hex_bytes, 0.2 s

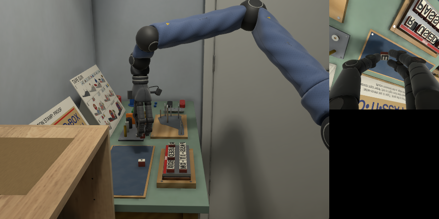R -93 422 1121, 0 99 -11, 38 -10 -92, 17, tips 0 -19 177, 15 20 178, -15 20 179. Base. Camera 523, 0 29 96, 100 1 0

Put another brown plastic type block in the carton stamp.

91895780E780833451FCC800800800800800800800800800800800800
